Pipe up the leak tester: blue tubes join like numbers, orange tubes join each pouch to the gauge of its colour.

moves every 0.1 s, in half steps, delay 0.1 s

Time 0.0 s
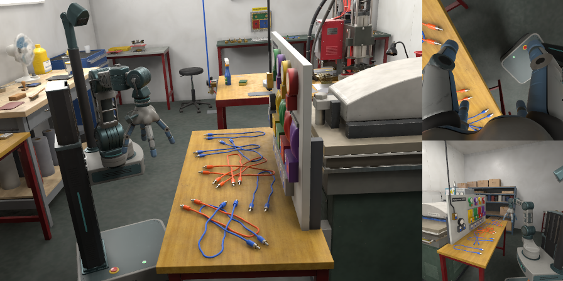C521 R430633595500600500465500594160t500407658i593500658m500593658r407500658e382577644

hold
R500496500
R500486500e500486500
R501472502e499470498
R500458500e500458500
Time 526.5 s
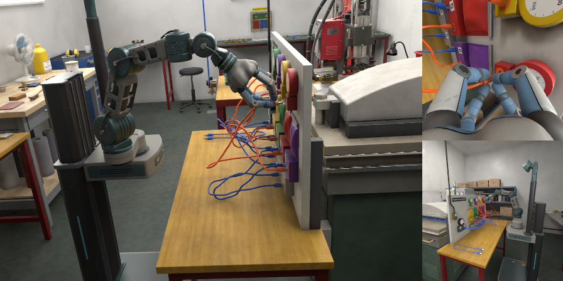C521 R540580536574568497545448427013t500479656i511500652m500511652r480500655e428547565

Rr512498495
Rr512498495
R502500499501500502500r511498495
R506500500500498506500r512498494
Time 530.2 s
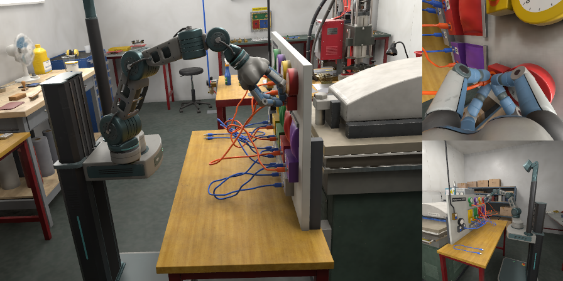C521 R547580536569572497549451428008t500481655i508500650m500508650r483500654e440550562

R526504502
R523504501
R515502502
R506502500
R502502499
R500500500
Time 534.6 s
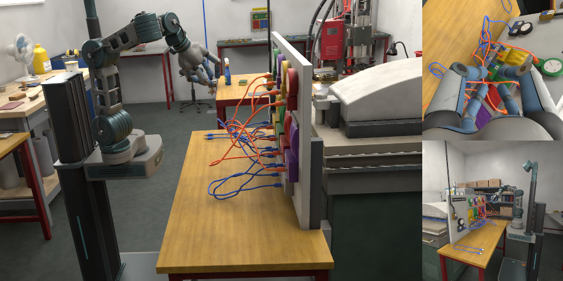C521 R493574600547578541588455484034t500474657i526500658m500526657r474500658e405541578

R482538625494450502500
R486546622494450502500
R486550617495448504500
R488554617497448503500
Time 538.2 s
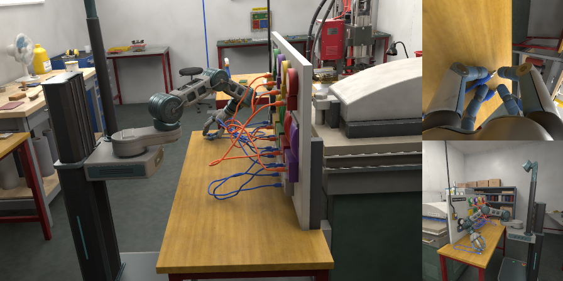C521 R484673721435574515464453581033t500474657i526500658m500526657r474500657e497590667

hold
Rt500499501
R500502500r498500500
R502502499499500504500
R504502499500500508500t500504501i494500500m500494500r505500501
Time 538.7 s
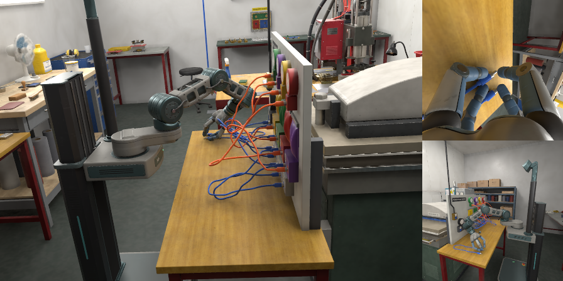C521 R484673720435575515464453580033t500475657i526500658m500526657r475500657e497590667

R502504499t500511500i488500500m500488500r511500500
R500506500
R498506501t500511493i482500490m500483490r517500490
R498508501t500523483i468500474m500468475r535500473
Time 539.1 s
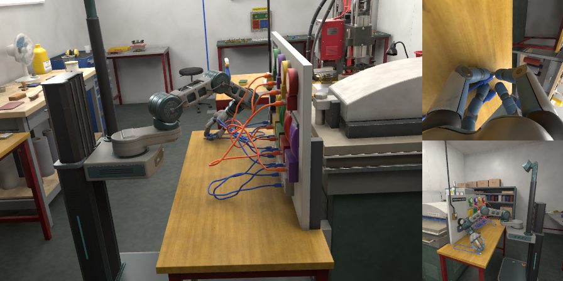C521 R485673720433572516466451580019t500480659i518500658m500518658r479500658e498593668

Rt500530476i463500464m500463465r544500461
Rt500531477i467500468r544500461
Rm500468470
hold
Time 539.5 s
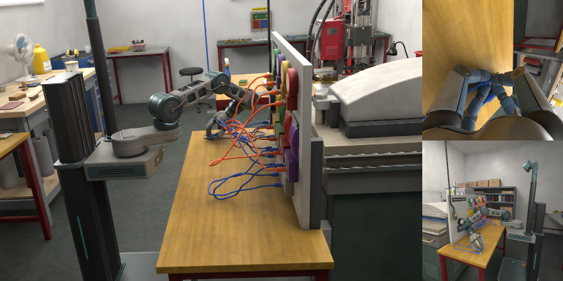C521 R485674720433572515466451580008t500482655i508500651m500508651r481500655e498593668

Rt500529479r544500462
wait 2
R500500500
R500498500
hold
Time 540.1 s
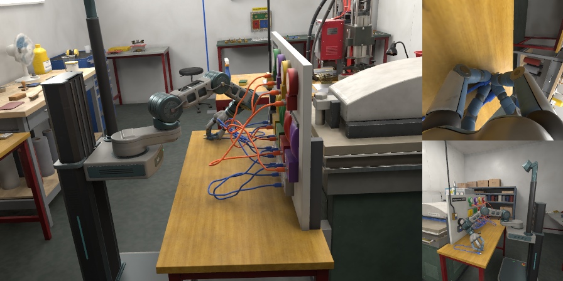C521 R485674720433572515466451580008t500482655i508500651m500508651r481500655e498593668

Rt500527482i470500473m500470473r542500465
Rt500523486i476500480m500476480r536500472
Rt500518490i482500486m500482486r530500479
Rt500513493i489500492m500489492r523500486
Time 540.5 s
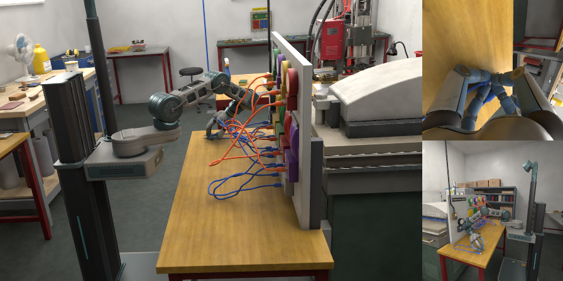C521 R485674720433572515466451580008t500482655i508500651m500509651r481500655e498593668

R499496498t500510495i492500495m500492495r520500489
R500482494500506500500t500509496i494500496m500494496r518500490
R502466485499512498500t500508497i495500497m500495497r516500491
R504448474499522496500t500508497i496500498m500496498r515500492
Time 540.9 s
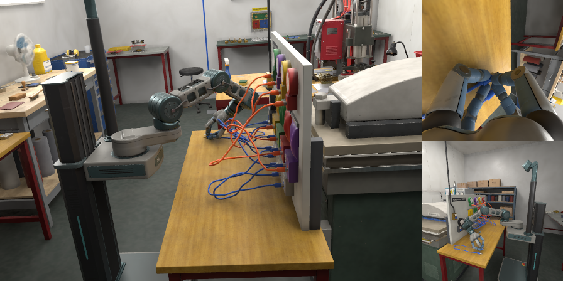C521 R485672720433572517468451581011t500480655i510500651m500510651r480500656e498591667

R506436467498532494500t500508497i496500498m500497498r514500493
R511434461496544493500t500509496i495500497m500495497r515500492
R512438458495550491500t500507496i497500498m500497498r513500493
R515448460496554493500m500498498
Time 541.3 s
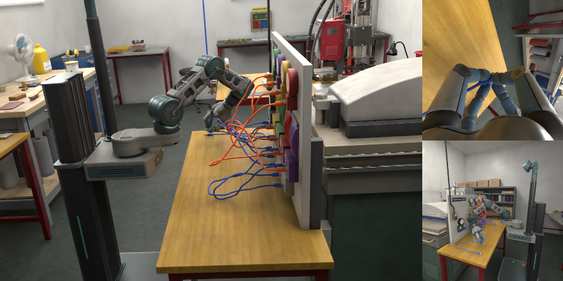C521 R487659713443576532488454588012t500480656i510500652m500511652r480500656e493573653

R515460460498554494500t500509495i494500496m500494496r516500491
R515470462499554496500t500507497i498500498m500498499r512500494
R516474464501554497500t500509496i495500497m500495497r515500492
R515476468502554499500t500511495i492500495m500492495r519500490
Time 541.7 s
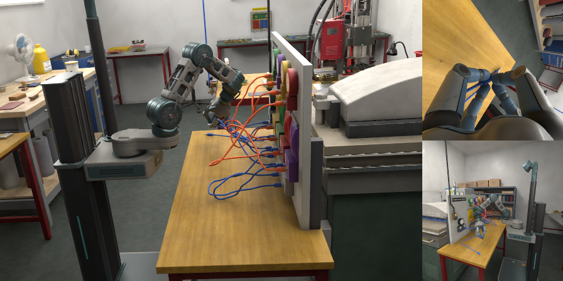C521 R490651705463578550522455587012t500480656i510500651m500511651r480500655e482557636

R514478471500554500500t500514494i488500493m500488493r522500488
R513480473501554502500t500516492i486500491m500486491r525500485
R511482476501554502500t500517491i483500489m500483490r528500483
R512482479499556503500t500518490i482500488m500483488r529500481
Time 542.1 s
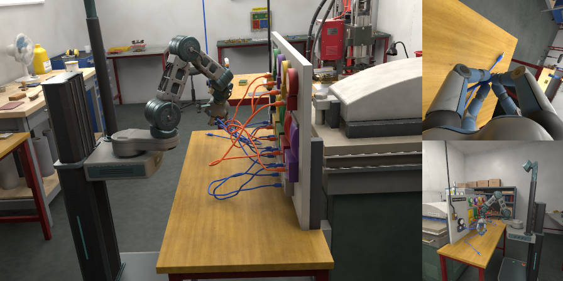C521 R494646699488577562558455568010t500481655i509500651m500510650r480500655e468547623

R510482484499556503500i483500488
R508484487498554501500
R507486487498554501500
R506488492497556499500e449488476
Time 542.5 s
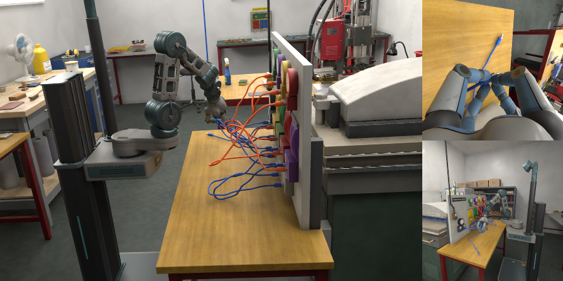C521 R497643696509578562578456544009t500481655i509500651m500509650r481500655e458543619

R505490496497556499500e460494479
R507488496501554496500e469496489
R510490499501554496500e480498502
R515492500503556495500e491500519
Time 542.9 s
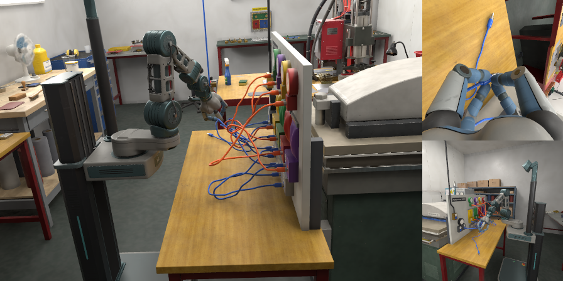C521 R499641695534578553588455510009t500481655i509500651m500509650r481500655e449541615

R521494500504556492500e499502536
R528496504506556492500e504508553
R538498507506556492500e504512568
R550500507506556492500e509516583
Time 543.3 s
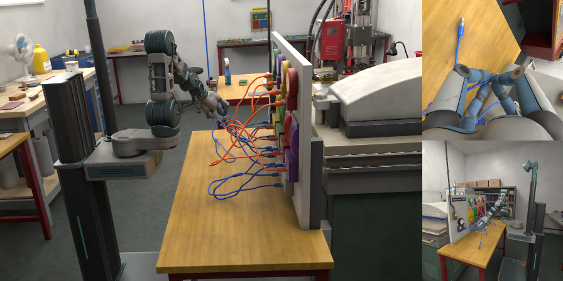C521 R505639695556574538583451473009t500481655i509500651m500509650r481500655e448542622

R565504513506554492500e514522592
R584508516504554492500
R600512513501552496500
R607516513499544496500
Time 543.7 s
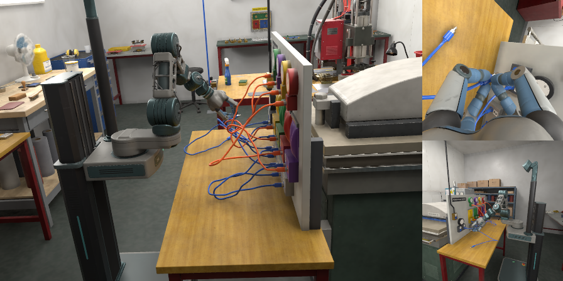C521 R520640697570570515563449442009t500481655i509500651m500509650r481500655e451546640

R603516508501534496500
R591514503501524497500
R577512499500516500500
R558508499501508502500
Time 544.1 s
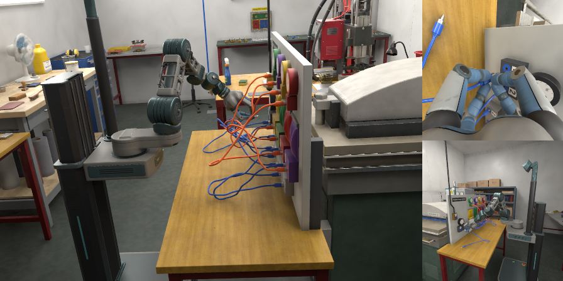C521 R540643698573568499548448429009t500481655i509500651m500509650r481500655e461554655

R539506498501504502500
R518504498t500515492i486500491m500486491r526500484
Rt500510495i494500496m500494496r518500490
R500500500t500505498i499500500m500500501r511500494
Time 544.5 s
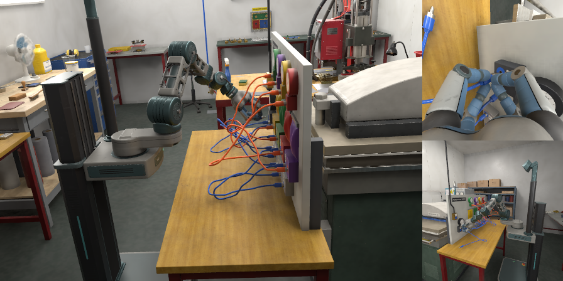C521 R547644698572569497546449427010t500481655i509500651m500509651r481500655e466557658

Ri499500500
R502500499500502500500i499500499m500499499
R504504501500516500500r512500494
R507506502501528502500
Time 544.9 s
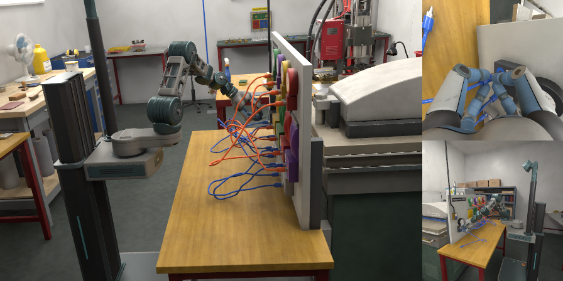C521 R548644698572569495544449426013t500480656i511500652m500511652r480500655e466557658

R508506504501522504500t500508497i496500498m500496498r514500494
R511502501t500507497i498500499m500498499r512500494
R511498496
R510498499
